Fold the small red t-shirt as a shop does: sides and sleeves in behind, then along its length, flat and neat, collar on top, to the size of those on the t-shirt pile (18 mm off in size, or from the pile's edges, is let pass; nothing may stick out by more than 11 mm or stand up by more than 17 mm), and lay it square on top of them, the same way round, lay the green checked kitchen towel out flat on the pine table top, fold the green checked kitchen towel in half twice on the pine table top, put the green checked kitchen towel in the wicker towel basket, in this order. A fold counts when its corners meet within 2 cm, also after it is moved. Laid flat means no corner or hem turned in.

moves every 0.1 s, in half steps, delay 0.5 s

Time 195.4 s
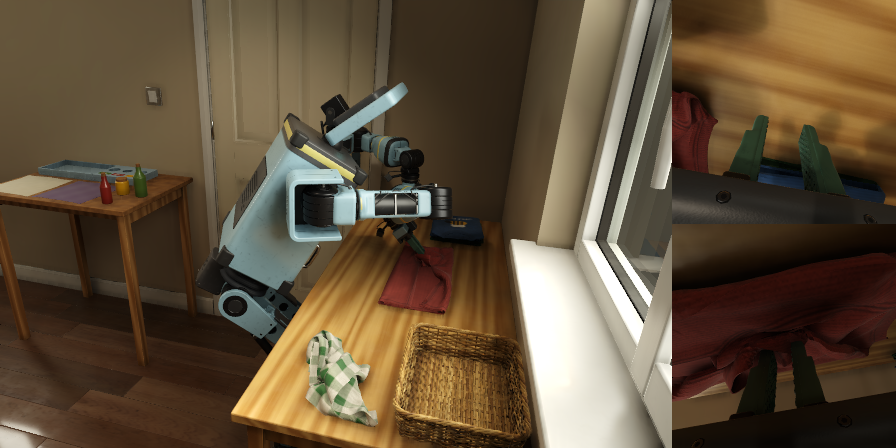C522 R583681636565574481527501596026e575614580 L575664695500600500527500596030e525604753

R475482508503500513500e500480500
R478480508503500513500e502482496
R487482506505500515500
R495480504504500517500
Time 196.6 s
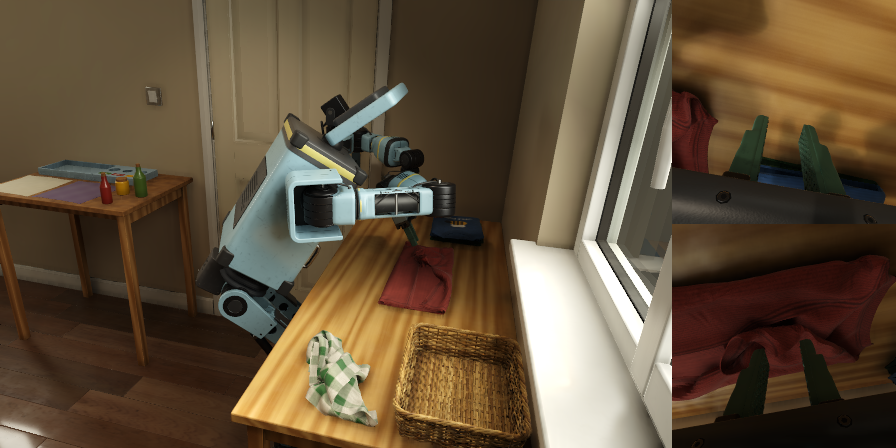C522 R577671640543589488527500596033e576609574 L575664695500600500527500596030e525605753

R508478503506500519500
R505480503504500517500
R503488503503500513500
R501494502
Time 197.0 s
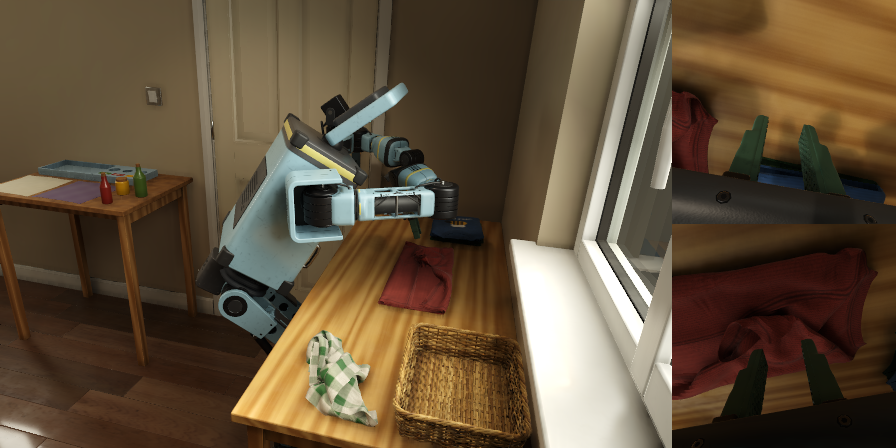C522 R579665640528596492527500596033e577608570 L575664695500600500527500596030e525605753

hold
hold
hold
hold
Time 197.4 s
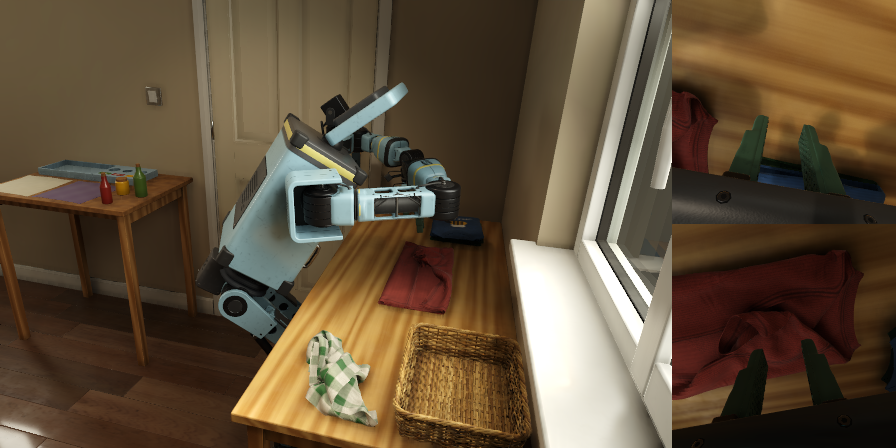C522 R581660641515599496527500596033e577608568 L575664695500600500527500596030e525605753

R508510491501500504495
R517522480502500509489
R525528473503500510500
R526530469503500510494
R528534468502500511500
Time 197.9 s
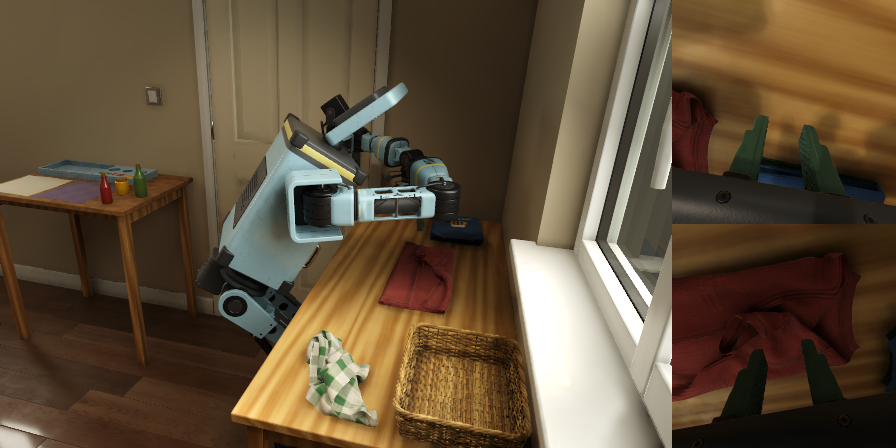C522 R581660641513599496527500596033e577608568 L575664695500600500527500596030e525605753

R526534469501500510494
R522534476501500507500
R516532481501500504500
R510532487
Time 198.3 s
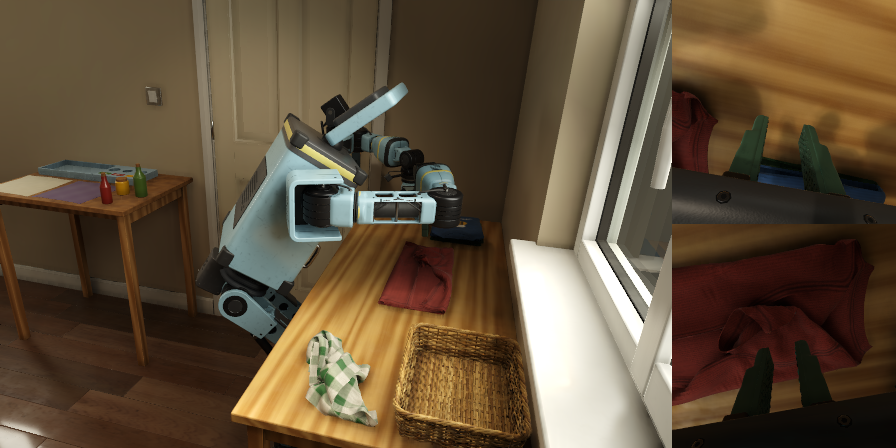C522 R586665636506600498527500596016e577613561 L575664695500600500527500596030e525605753

R505532493e499510496
R503532497
R503528497
R502524496501500502500
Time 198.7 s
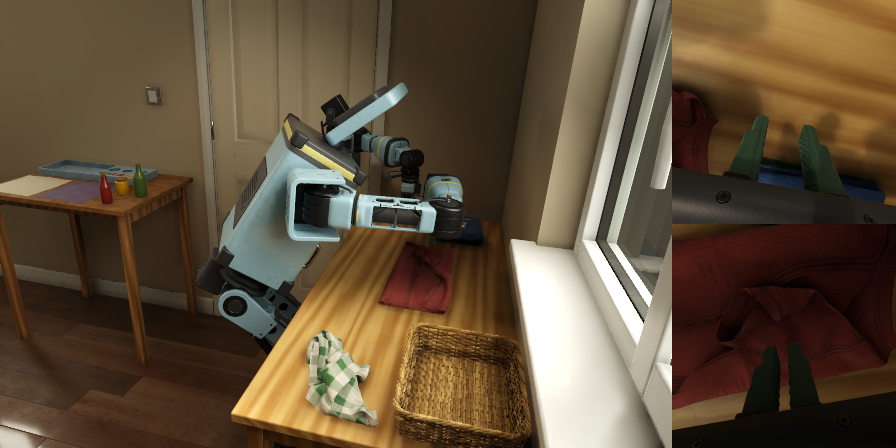C522 R590673630500600499527501596010e577618556 L575664695500600500527500596030e525605753

R500518497
R496512501
R491506505
R484504509
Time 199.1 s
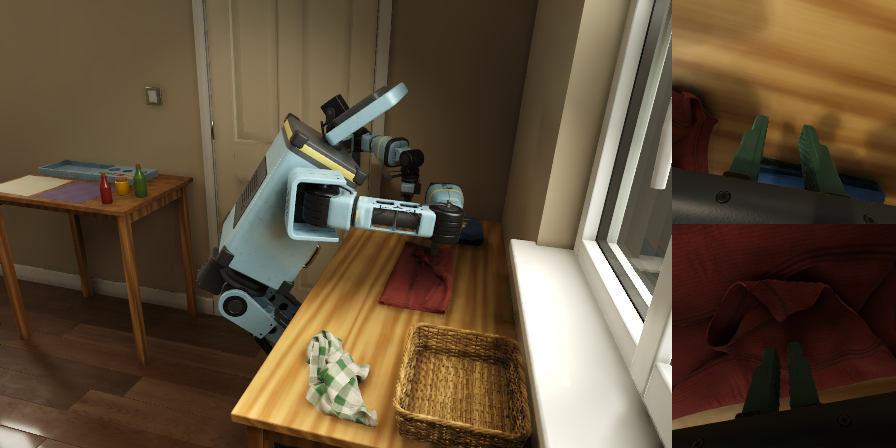C522 R591680629500600499527501596010e577621555 L575664695500600500527500596030e525604753

R477504510
R475504511
R475502511
R475502511
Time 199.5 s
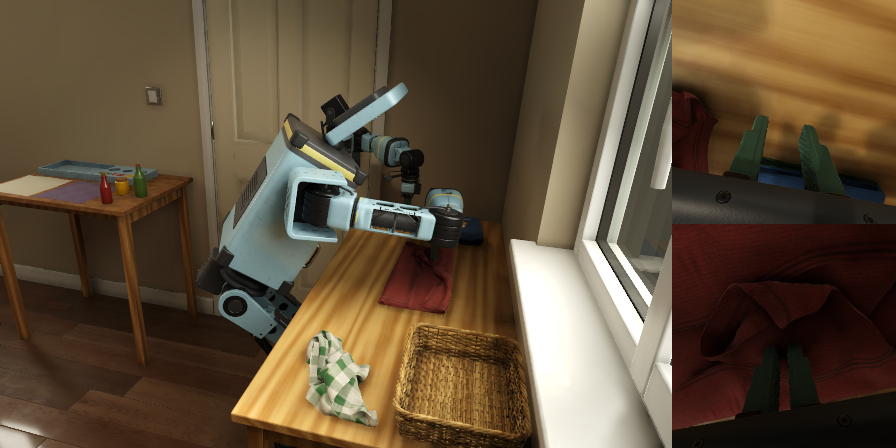C522 R590683629500600500527500596010e576622555 L575664695500600500527500596030e525604753

R478502511
R478500511
R478500511
R476502512
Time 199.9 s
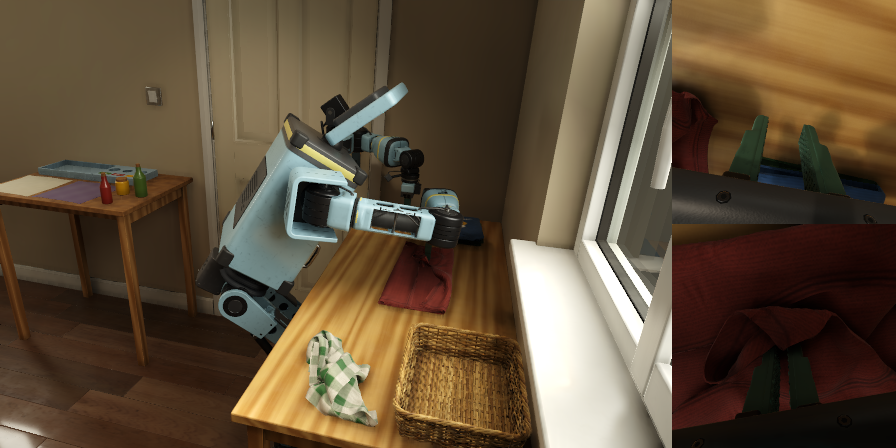C522 R585683631500600500527500596010e576623556 L575664695500600500527500596030e525604753

R475502511e501496510
R475500511
R478500511
R478502511
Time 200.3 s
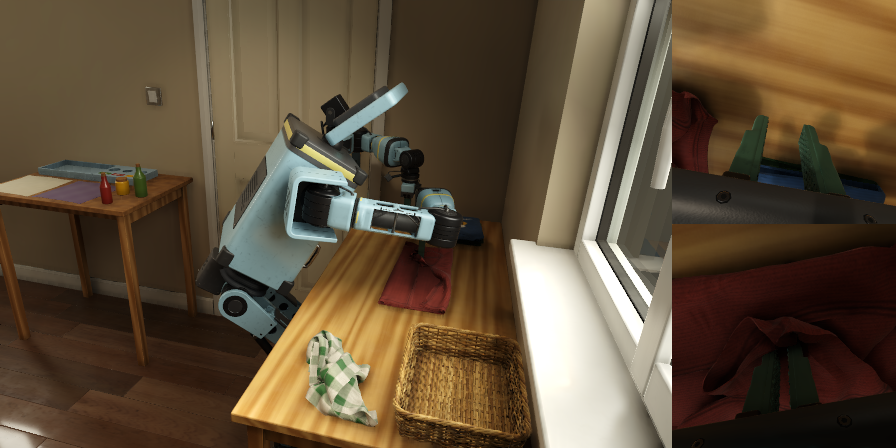C522 R580684634500600500527500596010e576624558 L575664695500600500527500596030e525604753

R478500511
R479500510
R484500509
R487500509
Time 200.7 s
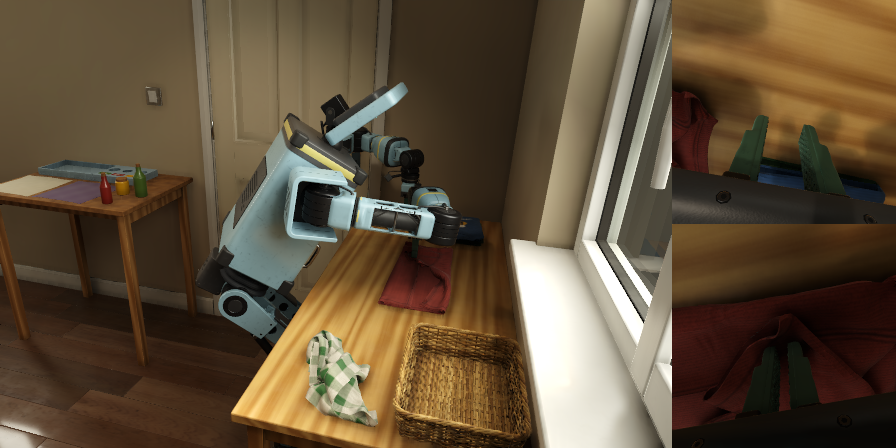C522 R574684637500600500527500596010e576624561 L575664695500600500527500596030e525604753

R487500509
R489494509500500497500
R492486507
R494476508499500496500
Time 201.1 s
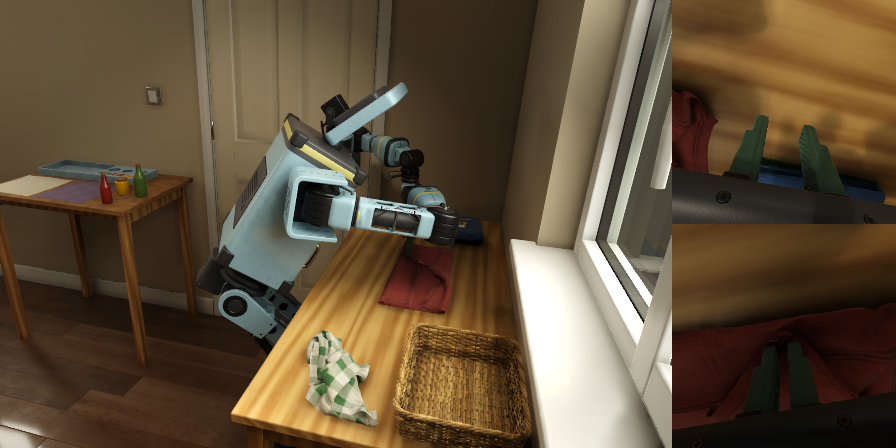C522 R570684639500600500527500596010e576624563 L575664695500600500527500596030e525604753

R495468507498500494500
R497464508498500494500
R498462507499500493500
R497466505499500493500
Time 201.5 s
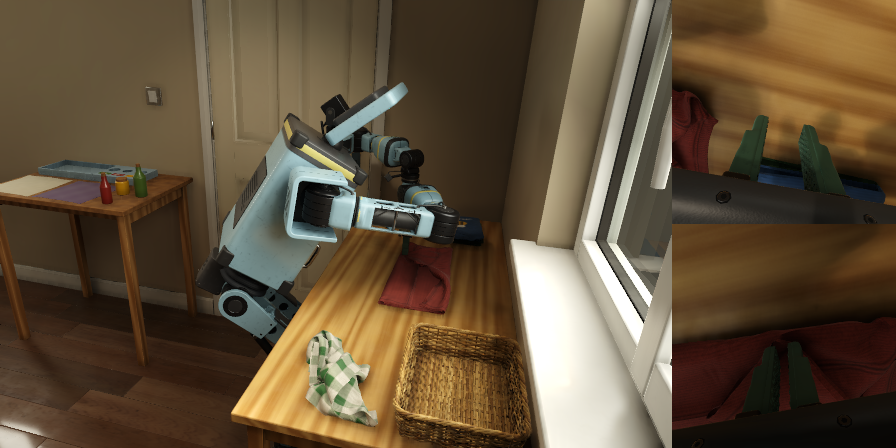C522 R568682641501600500527500596010e576624565 L575664695500600500527500596030e525604753

R498474504498500494500e500474513
R500486503
hold
hold
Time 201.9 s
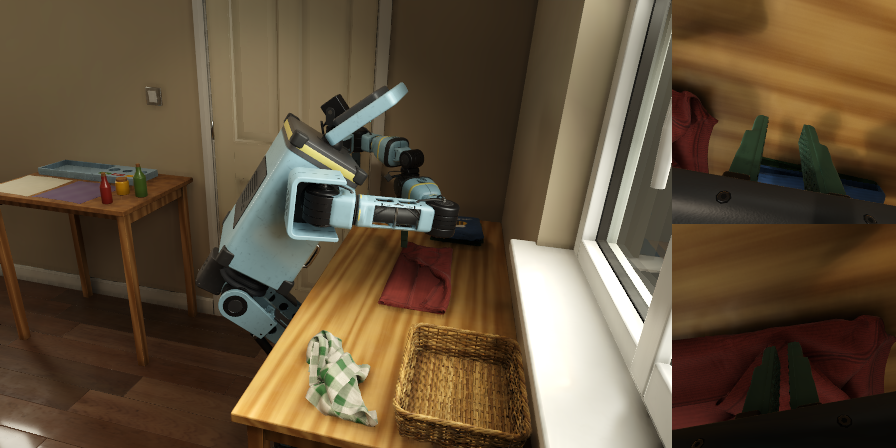C522 R567674643507600498527500596010e577619568 L575664695500600500527500596030e525604753

hold
hold
R512500495500500503512 L499500496499500498505
R526500491502500506524 L498500489497500497510
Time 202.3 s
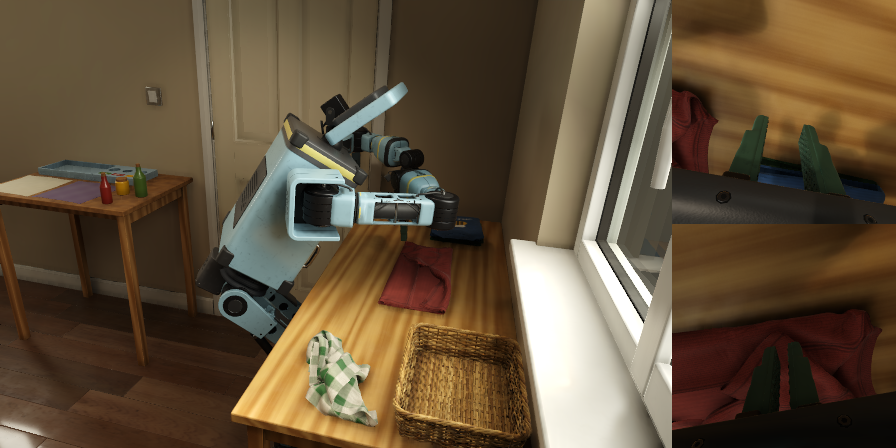C522 R567671643508600497527500596010e577616570 L575664695500600500527500596030e525604753

R536500487502500509500 L495502485499500496500
R544502486502500509516 L494502481499500493505
R548502485503500510500 L495502478498500494500
R549500484503500510511 L495502475498500494509
R549500484502500509500 L494502468498500491500
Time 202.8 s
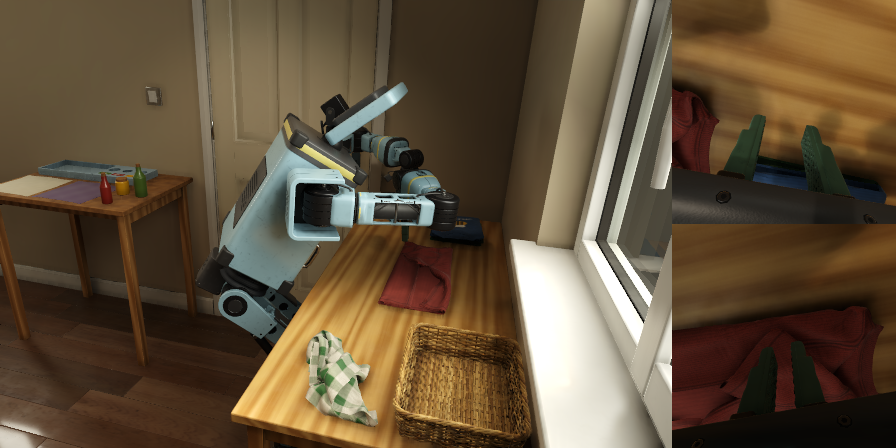C522 R570671642506600498527500596029e577616568 L575664694501600499527501596040e525605753

R547502484502500509512 L495504457498500491509
R545502485502500509500 L493508443498500491500e529494475
R541502486502500509512 L495510433497500490509
R531502490502500506500 L494512426495502488500
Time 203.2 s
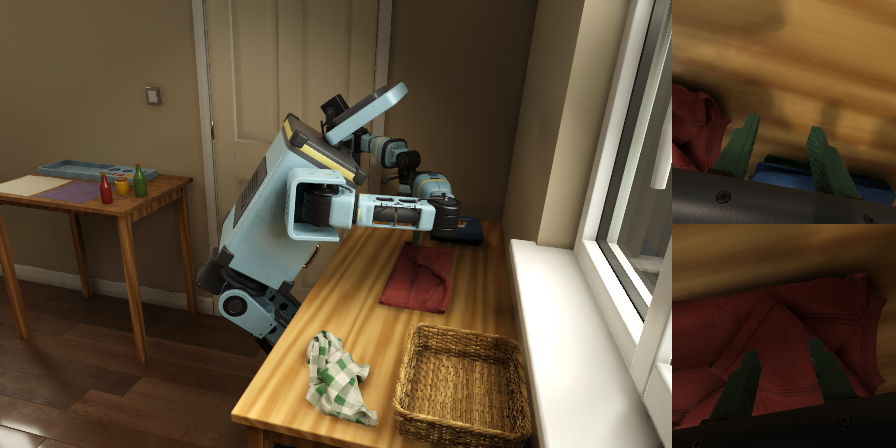C522 R581671638498600500527500596056e577618562 L573665688506600498526500596054e526605753

R522504492501500504503 L493514421497500487509
R516504494 L495514420497500487500
R512506495501500502503 L496516425497500490509e544506449
R507508496501500502500 L497516432497500490500e539504448
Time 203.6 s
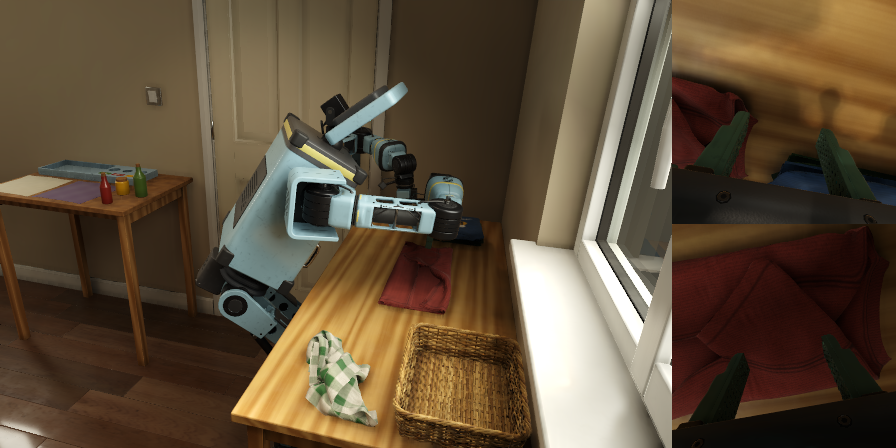C522 R591672635491600502527500596080e577619560 L572667675514599496527500596072e532605748

R505512496500500503503 L497516439497500490503
R506514498500500503500 L498518449496500493500
R506516498501500502503 L501520455496500493504
R504514499501500502500 L502522459498500491500
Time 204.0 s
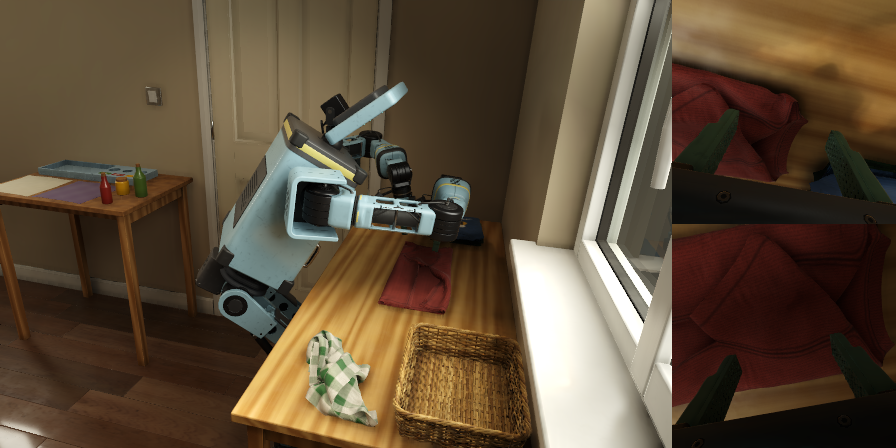C522 R594673633489599503527500596086e577620559 L571670660522597494527500596090e541607737

R503516497501500502503 L501524462499502493503
R502516499e501502502 L502522472499502496500
R502518499 L501522483497500497500
R500518500 L501522492e503510492
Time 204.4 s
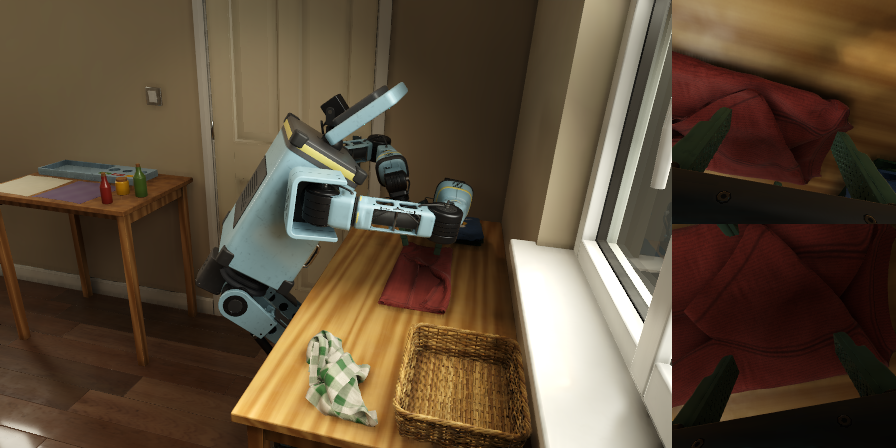C522 R595676633487599503527500596092e577622559 L571674648528596492526500596097e548610728

R500520500 L500520497e502506493
R500522500 L500520500
R500522500 L500518500
R500516500 L500516500
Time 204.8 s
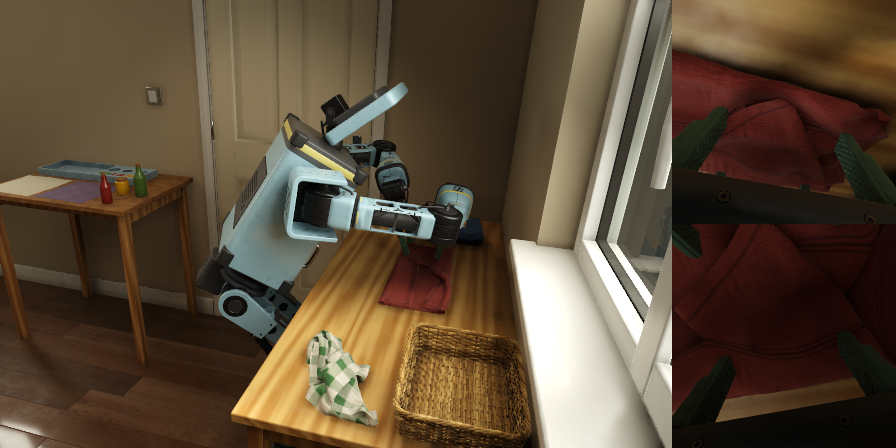C522 R596679632487599504527500596095e576623559 L571679641532594491527500596100e551614722

R500512500 L500512500
R500508500 L500508500
hold
hold
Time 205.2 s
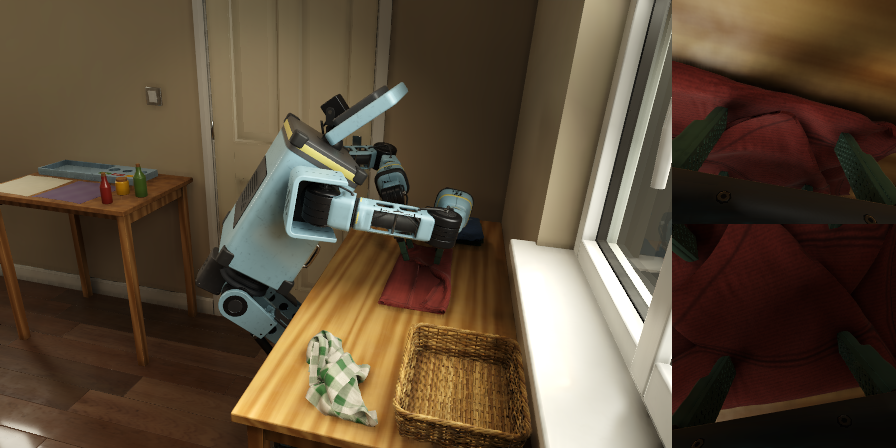C522 R596684632487599504527500596095e576625559 L571683641532594490527501596100e551616721

hold
hold
hold
R500502500
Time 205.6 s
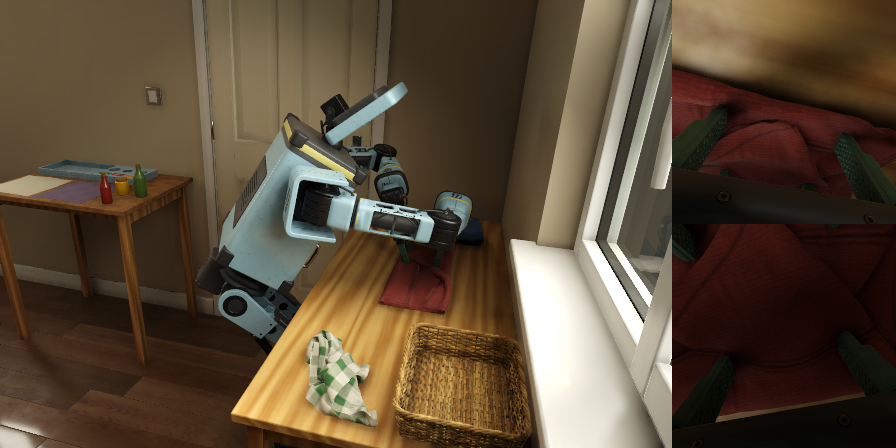C522 R596686632487599504526500596095e576626559 L571684641533594491527500596100e551617721

R500504500 L500506500
hold
R503504500
R504502499498502501500
R504502499
R509504498500502500500
R511504498500504500500
R511502498
R513502497500504500500
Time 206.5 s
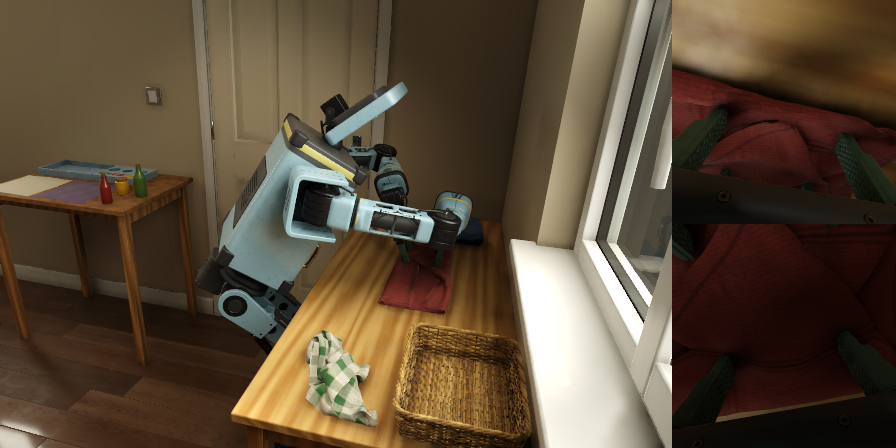C522 R596686632487599503527500596095e576626560 L571684641533594491527500596100e551617721

R516502497500506500500
R516502497497506500500
R514502498497506500500
R514502498
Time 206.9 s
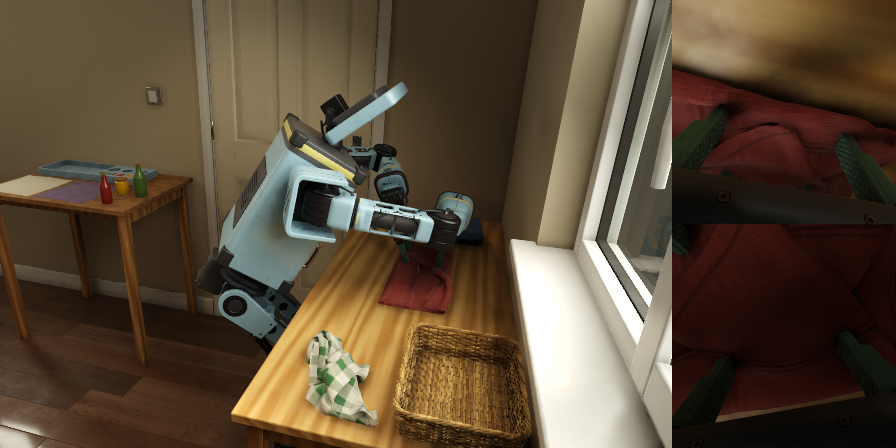C522 R597686632486599504529500596095e576626560 L571684641533594491527500596100e551617721

R511504498500504500500
R509504498500504500500
hold
R504502499
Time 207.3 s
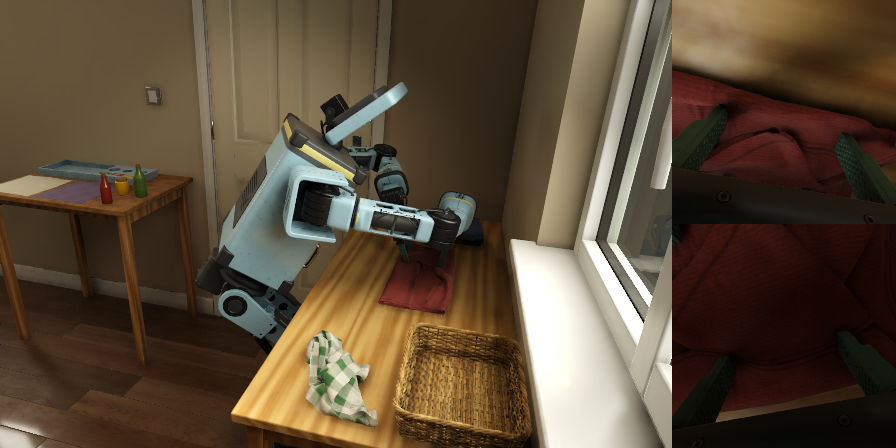C522 R600686631486599503533501595095e576626561 L571684641533594491527500596100e551617721

R504502499499502498500
hold
hold
R503488500 L498494501
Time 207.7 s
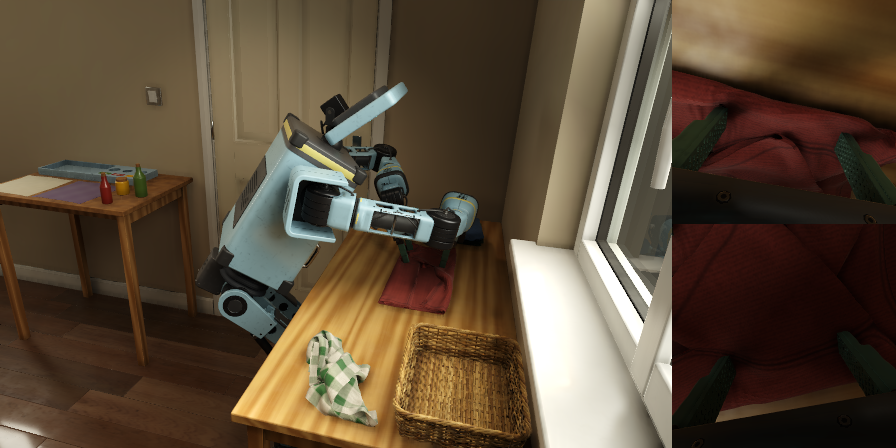C522 R602686631486599504534501594095e576626561 L571684641533594491527500596100e551617721

R503474500 L498482501
R502470499 L500474500
R500474500500500500492 L498474501500500500490
R504484505 L500484506501500502491
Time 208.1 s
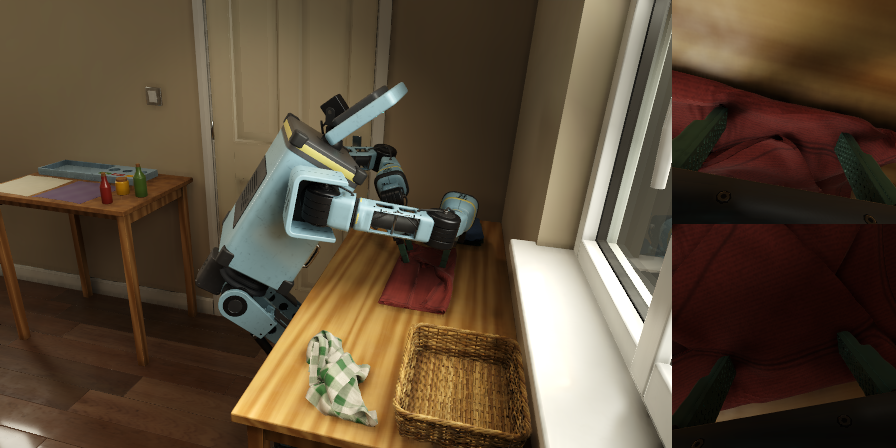C522 R602686631487599504535501594095e576626561 L571684641533594491527500596100e551617721

R506494510497500500483 L502494509501500504488
R509500516496498498500 L503498516500500506500
R511502522497496497492 L502500524499500508489
R514502528496496495500 L505500533500500513500e487490525
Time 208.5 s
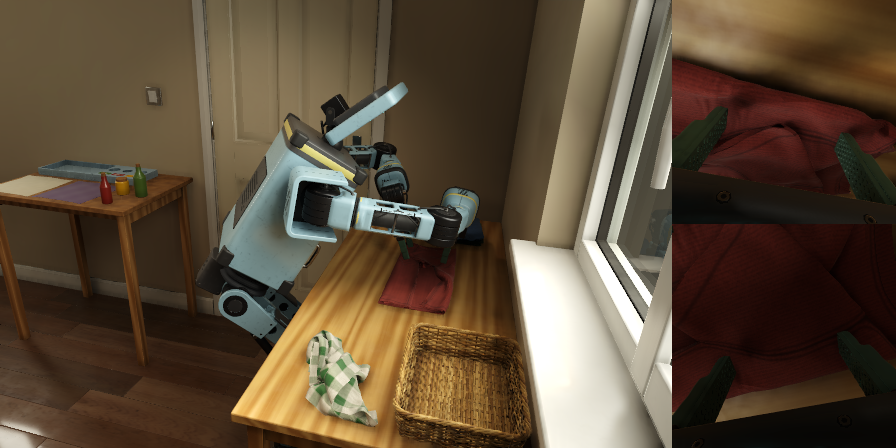C522 R602680631487599504535501594089e576624560 L571679641532594491527500596090e551614722

R517500533495496497491e498486549 L507500536500500516491
R519500537493496495500 L507500539499502517500
R520498538495496494492 L506500540499502517491
R518500540495496494500 L506500540499500517500
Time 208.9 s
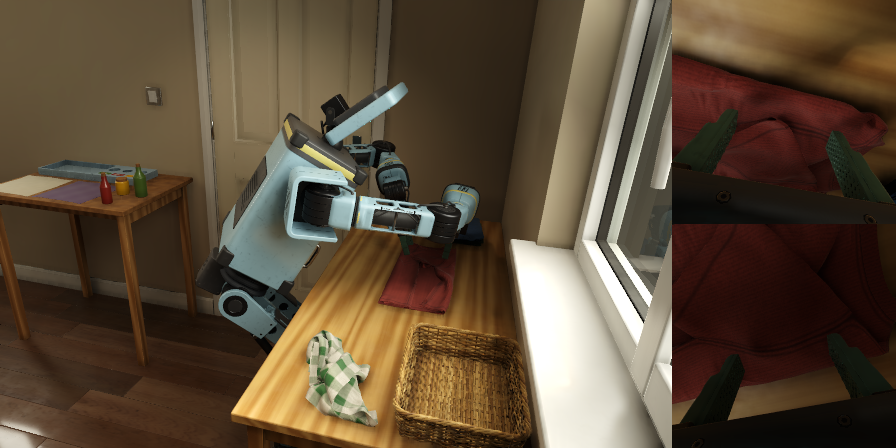C522 R604680634488599502534502594070e576623565 L571679645528596491527501596073e549613725

R520500538493496495491 L508500540500500518492
R517502535493496495500 L507500539500500518500
R517500533495496494492 L504500536500500516491
R516500528495496494500 L504500529502502514500
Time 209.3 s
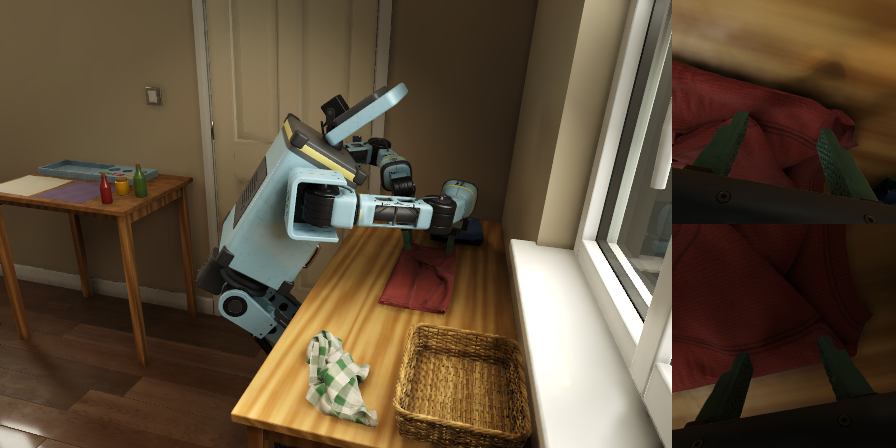C522 R608680642491600497531506595053e575620578 L573679653516598490528505596055e545612732

R511500522496496495500 L504500523500502513500
R505500512 L502500514
R503500503
hold
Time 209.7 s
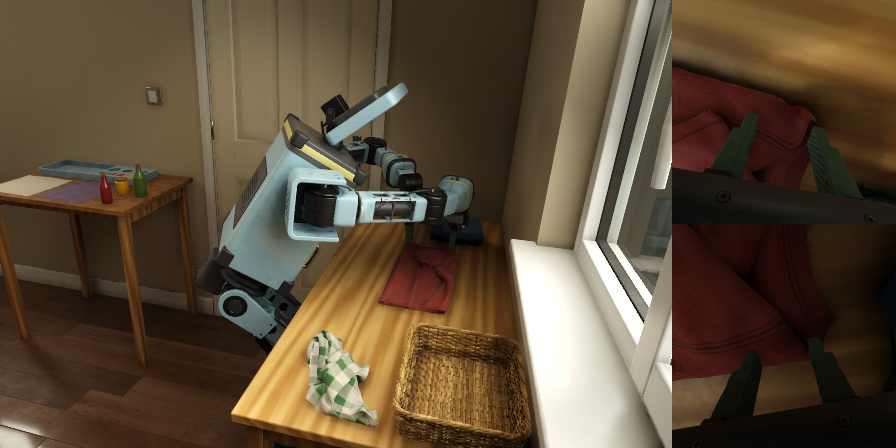C522 R613680650495600492528509595036e571619592 L574679662503599490527509596038e542613737

hold
R501506502 L503506500
R501512502 L503514500498500501497e503500495
R501518502497500500500 L504518499
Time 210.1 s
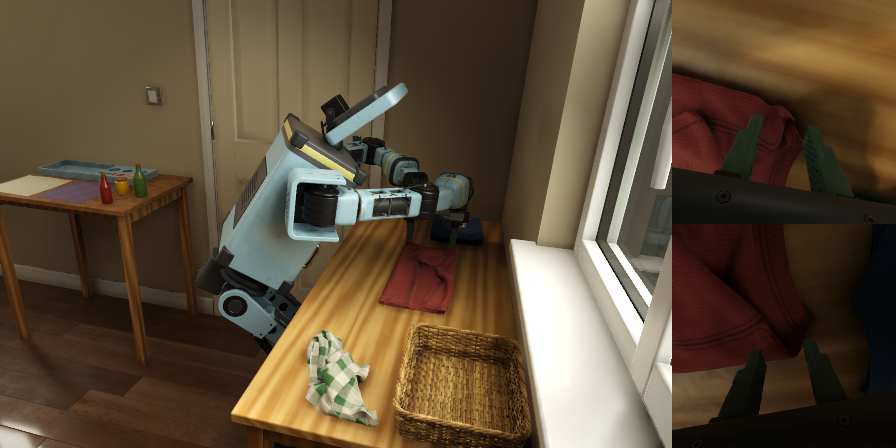C522 R614679653497599490527511596036e569619598 L574679665497599490527511596038e541613738

R503518503 L504518499
R501520504 L503520500498500501500
R501520502 L503520500
R502518499 L503518500
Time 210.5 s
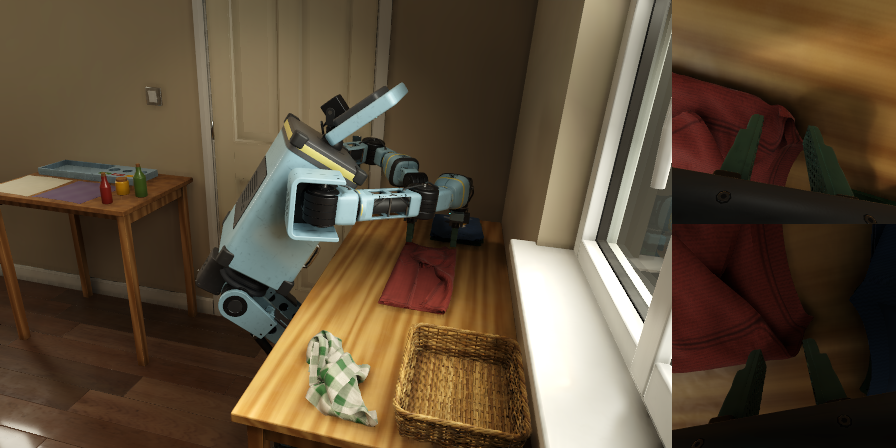C522 R614681653497599490527511596036e568620599 L575680665496599489527511596038e541613738

R503514500 L500514500
R501510502 L500508500
hold
hold
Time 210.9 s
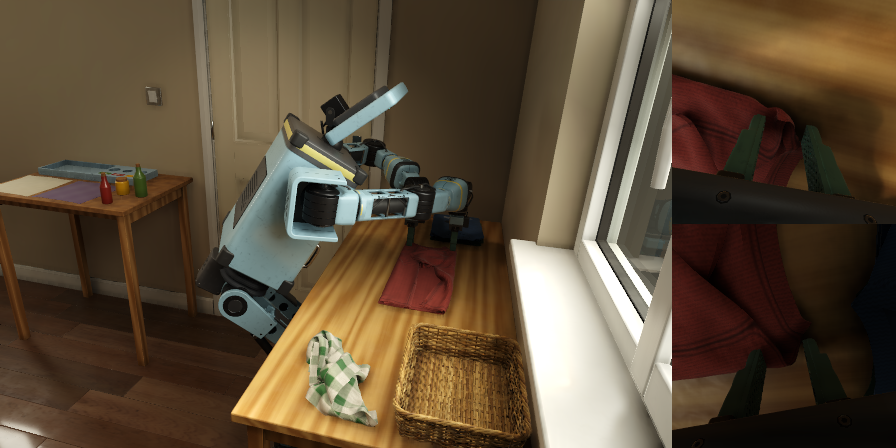C522 R615685653497599489527512596036e566622602 L576684665496599489527512596035e542615737

R500506500498500501495 L499508498497500500493
R500506500498500501490 L497508497496500501490
R500506500500500500500 L498506494494500502500
R500506500500500500494 L495506491493500504492
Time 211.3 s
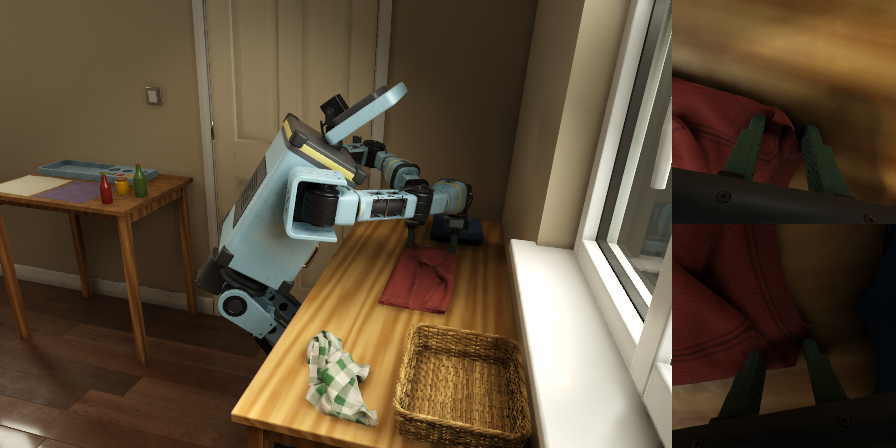C522 R615686653497599489527512596036e566623603 L576685665496599489527512596035e542616737

L495506488493500504500
R498506501500500500494 L496506493494500502495
R500506500 L497506490493502504500
R500506500501500502493 L497506490493502504494
L497506490490500503500
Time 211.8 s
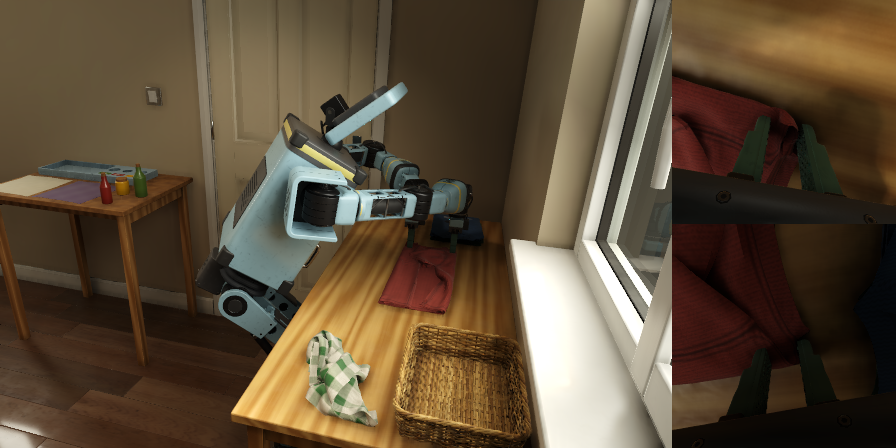C522 R615687653497599488527512596022e565623604 L576686665496599487526514595021e541617738

R500508500503500500496 L498506494491500502496
L498506494494500502500
R501508502500500500500 L499506496495500504500
hold
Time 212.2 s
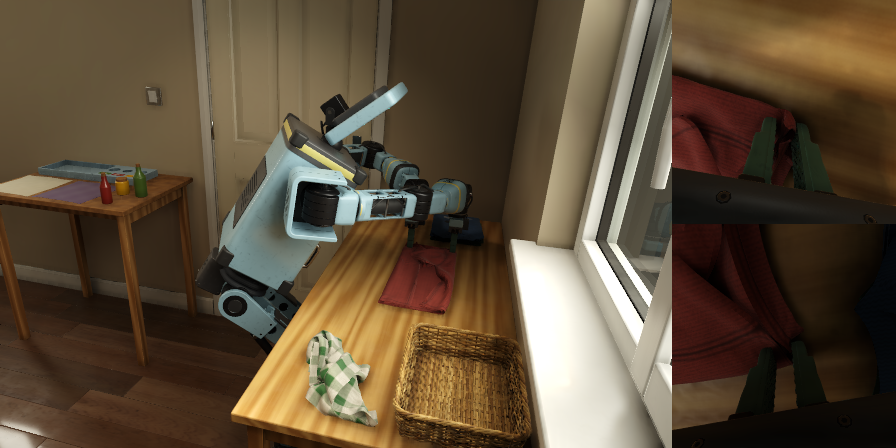C522 R615686653497599488527513596012e565622604 L575686664495598483526518595012e541618738

hold
R500508500 L500506500500500500500
R500508500500500500504 L500506500500500500505
hold
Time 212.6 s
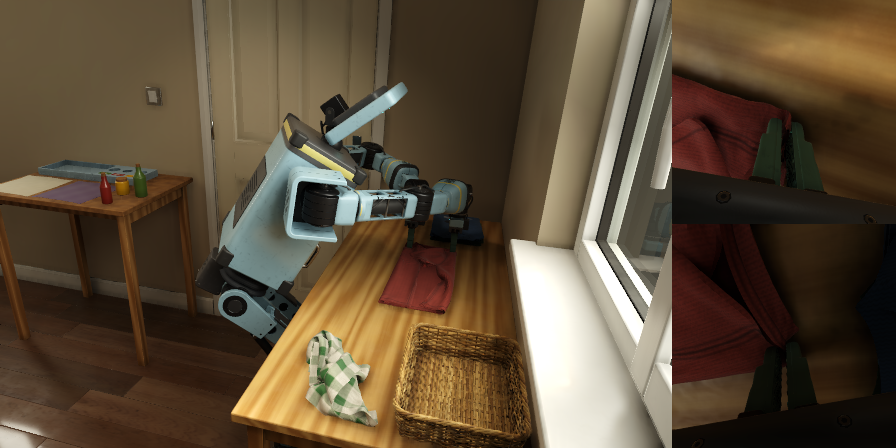C522 R615686653497599489527512596007e565622603 L575685662494597478526523594006e540619739

R500508500501500502496 L498506501500500500497
L500506503501500502497
hold
hold
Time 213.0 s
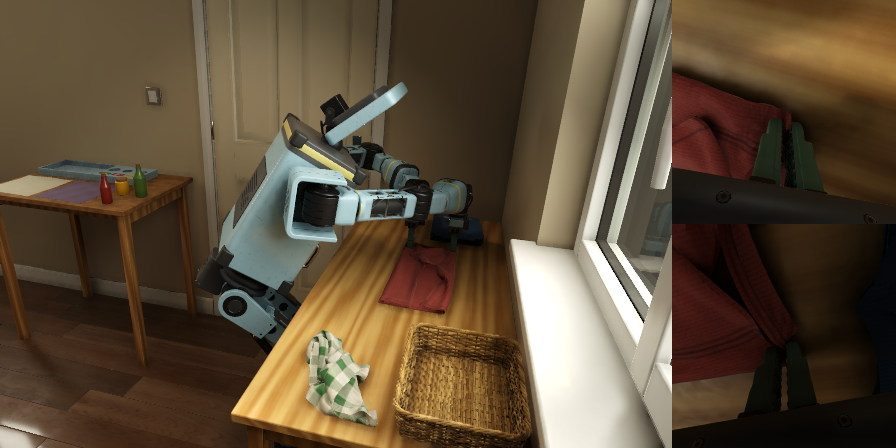C522 R615686653497599488527512596011e565622604 L575685662493597476526524593009e540619739

R501502502 L501500502500500500500
hold
L500502500
R500502500
